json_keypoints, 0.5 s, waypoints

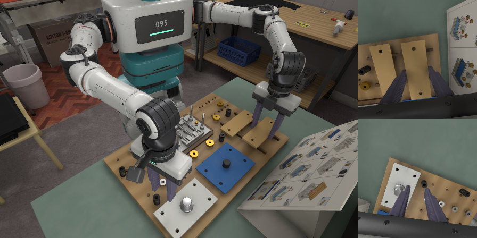R 638 -257 103, 0 0 -100, -91 -42 0, 38. L 596 156 73, 0 0 -100, 98 21 0, 57. Base. Camera 890 -369 619, -62 38 -69, 51 86 1
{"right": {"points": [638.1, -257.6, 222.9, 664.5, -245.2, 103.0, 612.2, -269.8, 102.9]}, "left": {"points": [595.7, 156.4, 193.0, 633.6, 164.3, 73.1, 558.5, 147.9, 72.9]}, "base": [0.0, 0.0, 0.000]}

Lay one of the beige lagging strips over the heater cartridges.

{"right": {"points": [637.9, -257.8, 223.0, 664.4, -245.4, 103.1, 612.0, -269.9, 102.9]}, "left": {"points": [545.6, 69.4, 245.9, 578.1, 76.4, 125.8, 512.4, 62.8, 126.0]}}
